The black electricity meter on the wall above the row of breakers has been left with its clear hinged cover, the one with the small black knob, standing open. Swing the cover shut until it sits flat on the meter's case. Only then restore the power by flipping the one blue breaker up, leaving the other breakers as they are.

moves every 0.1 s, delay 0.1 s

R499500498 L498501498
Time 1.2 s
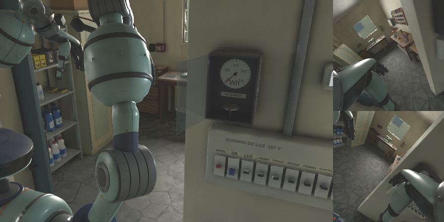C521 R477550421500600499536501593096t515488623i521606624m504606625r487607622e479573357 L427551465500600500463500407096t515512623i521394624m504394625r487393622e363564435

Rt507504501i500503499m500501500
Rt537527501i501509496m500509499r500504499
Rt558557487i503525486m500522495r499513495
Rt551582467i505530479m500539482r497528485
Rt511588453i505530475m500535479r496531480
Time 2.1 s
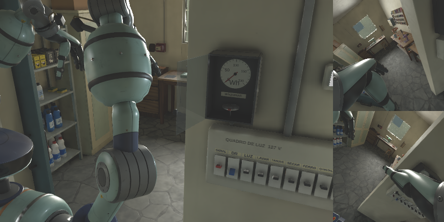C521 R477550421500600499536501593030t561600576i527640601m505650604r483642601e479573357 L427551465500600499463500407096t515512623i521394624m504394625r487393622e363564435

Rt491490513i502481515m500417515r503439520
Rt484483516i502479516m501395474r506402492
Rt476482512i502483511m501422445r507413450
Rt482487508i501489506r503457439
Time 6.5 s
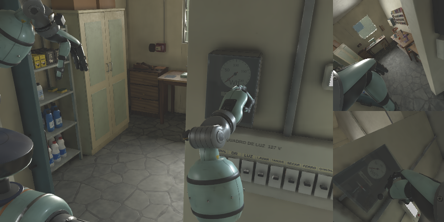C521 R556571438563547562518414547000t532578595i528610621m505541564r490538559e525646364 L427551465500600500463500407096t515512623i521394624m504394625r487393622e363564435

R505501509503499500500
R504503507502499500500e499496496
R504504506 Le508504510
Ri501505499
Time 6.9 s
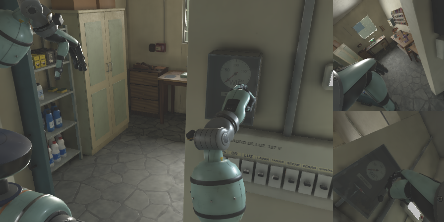C521 R557571440562543566516411542000t532578595i528606622m505541564r490538559e525648366 L427550464501600500463500407096t515512623i521394624m504394625r487393622e364564435

hold
Ri501506498
R500508498498500501500
R495514487500500500500i501507498
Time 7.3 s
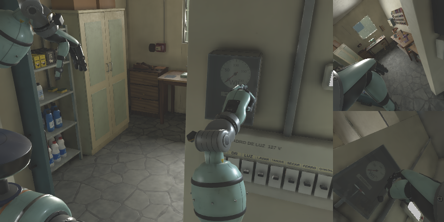C521 R557572440561542567516411542000t532578595i529609622m505541564r490538559e526650367 L427550464500600500463500407096t515512623i521394624m504394625r487393622e363564435

R490524477502499498500i501504499
R487535471504498497500i500499500
R487544473504498497500
R489549480504499497500
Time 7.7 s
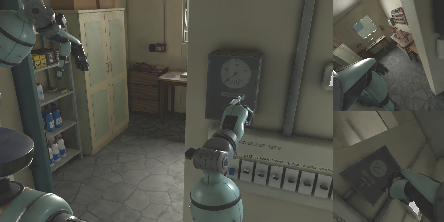C521 R554583432561537570511408538000t532578595i529611621m505541564r490538559e524670382 L428551466500600499463499407096t515512623i521394624m504394625r487393622e363564435

R492553488503499498500
R494555495503498498500
R496554500503498498500
R497554502503498498500
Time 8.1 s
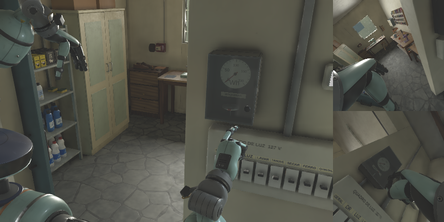C521 R551605429561530573507406533000t532578595i529610621m505541564r490538559e512695393 L427551465500600500463500407096t515512623i521394624m504394625r487393622e363564435

R498553504503498498500
R499552505503498498500
R501552508503498498500e449540519
R502553512503498498500e447534521
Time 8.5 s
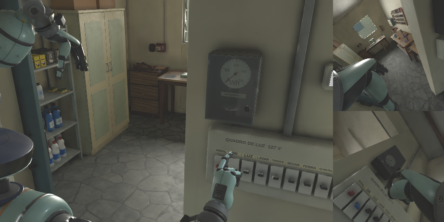C521 R550630432560524577502404529000t532578595i529610621m505541564r490538559e492714398 L427551465500600500463500407096t515512623i521394624m504394625r487393622e363564435

R504552516504498498500e449527520
R506550519504498498500e452521519
R507542518504498498500e464513518
R507531516503498498500e476506517
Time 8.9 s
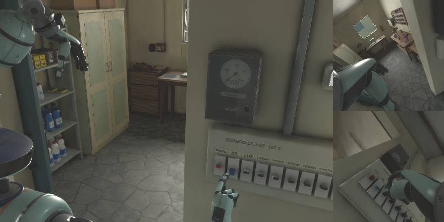C521 R552649439558519579498403524000t532578595i529610621m505541564r490538559e473724404 L427551465500600499463500407096t515512623i521394624m504394625r487393622e363564435

R505519511502499498500
R502507504
hold
hold
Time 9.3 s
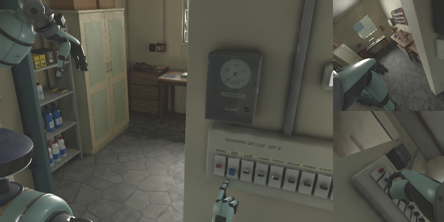C521 R553656444557515580496402521000t532578595i529610621m505541564r490538559e469725406 L427551465500600500463500407096t515512623i521394624m504394625r487393622e363564435

hold
hold
R500499497
R500499496
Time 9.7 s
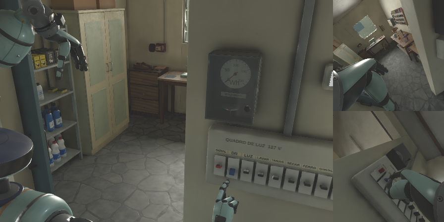C521 R553656444557515580496402521000t532578595i529610621m505541564r490538559e470725406 L427551465500600500463500407096t515512623i521394624m504394625r487393622e363564435

hold
hold
hold
R505502505
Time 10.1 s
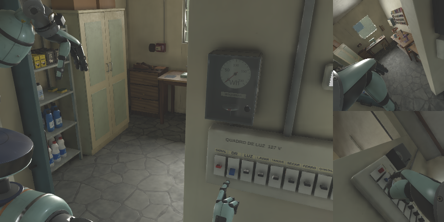C521 R553655443557515580496402522000t532578595i529610621m505541564r490538559e470725406 L427551465500600500463500407096t515512623i521394624m504394625r487393622e363564435

R510504511
R510502515
R508498515
R505491511
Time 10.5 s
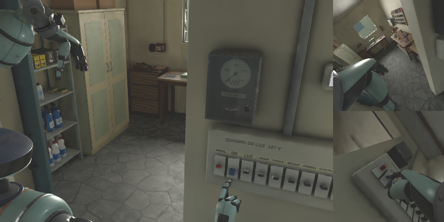C521 R557657448557515581496402521000t532578595i529610621m505541564r490538559e471723409 L427551465500600500463500407096t515512623i521394624m504394625r487393622e363564435

R502486505
R499483499
R498483496
R497487493
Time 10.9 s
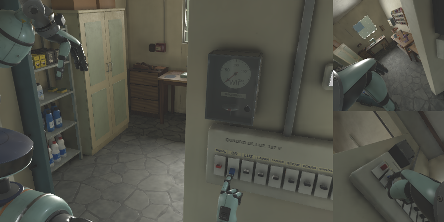C521 R558651451557515580496402522000t532578595i529608622m505541564r490538559e475721410 L427551465500600500463500407096t515512623i521394624m504394625r487393622e363564435

R495493489
R490497479i499503499e498502499
R483499470i499504499e493505495
R477503461i500503499e487508488
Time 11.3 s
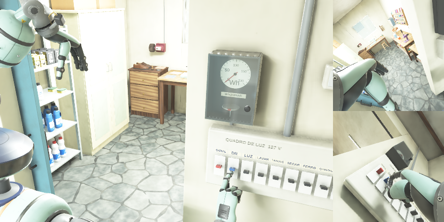C521 R555649445558515580496402522000t532578595i529609621m505541564r490538559e475723407 L428551465500600499463500407096t515512623i521394624m504394625r487393622e364564435

R473506456i500501500e484510483
R473508457e482510483
R476508463i500499500e484508486
R485504476i500499500
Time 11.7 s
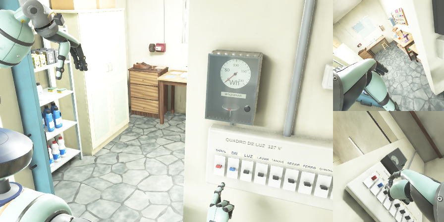C521 R544651428558515580496402522000t532578595i529611621m505541564r490538559e468727398 L427551465500600500463500407096t515512623i521394624m504394625r487393622e363564435

hold
hold
L499501499
hold
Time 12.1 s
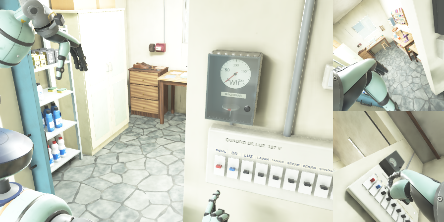C521 R542652425558515580496402521000t532578595i528610621m505541564r490538559e467727396 L427551465500600499463500407096t515512623i521394624m504394625r487393622e363564435

hold
hold
hold
R500500498
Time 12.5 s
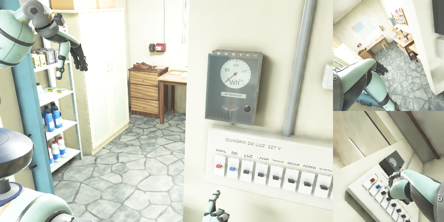C521 R542652424558515580496402521000t532578595i528610621m505541564r490538559e467727396 L427551465500600500463500407096t515512623i521394624m504394625r487393622e363564435

hold
hold
hold
hold
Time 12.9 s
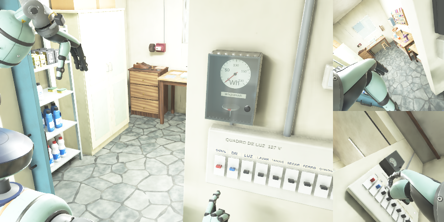C521 R542652425558515580496402521000t532578595i528610621m505541564r490538559e467727396 L427551465500600499463500407096t515512623i521394624m504394625r487393622e364564435

hold
hold
hold
hold
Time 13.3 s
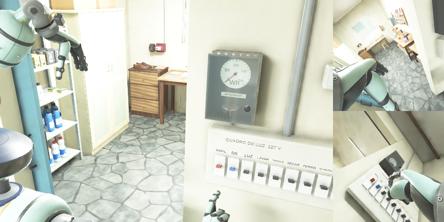C521 R542652424558515580496402521000t532578595i528610621m505541564r490538559e467727396 L427551465500600500463500407096t515512623i521394624m504394625r487393622e364564435

hold
hold
hold
hold
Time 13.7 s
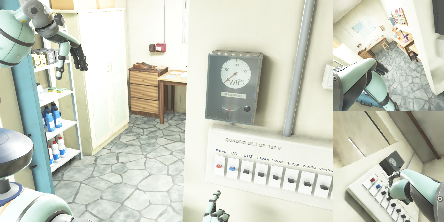C521 R542652425558515580496402521000t532578595i528610621m505541564r490538559e467727396 L427551465500600499463500407096t515512623i521394624m504394625r487393622e364564435

done
